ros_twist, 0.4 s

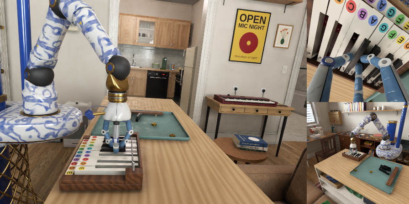R 413 -318 918, 3 -3 -100, 1 100 -3, 18, tips 0 -20 147, 11 10 144, -13 10 144. Base. Camera 431 -933 1209, 14 97 -22, 99 -13 8

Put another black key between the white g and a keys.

twist: {linear: {x: -0.001, y: 0.001, z: 0.029}, angular: {x: 0.00, y: 0.00, z: 0.00}}
gripper: {position: 0.032}
thumb: {thumb_x: 0.000, thumb_y: -0.008, thumb_z: -0.003}
index: {index_x: 0.022, index_y: 0.009, index_z: 0.007}
middle: {middle_x: -0.018, middle_y: 0.006, middle_z: 0.006}
cmd_vel: {linear: {x: 0.000, y: 0.000}, angular: {z: 0.000}}
